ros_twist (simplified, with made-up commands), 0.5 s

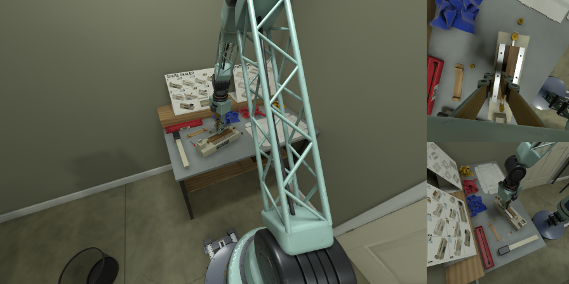R 786 -156 107, 0 0 -100, -96 -27 0, 15. Camera 55 180 792, 65 -26 -71, -37 -93 0

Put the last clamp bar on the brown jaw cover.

twist: {linear: {x: 0.000, y: 0.000, z: -0.025}, angular: {x: -0.01, y: -0.01, z: 0.00}}
gripper: {position: 0.009}
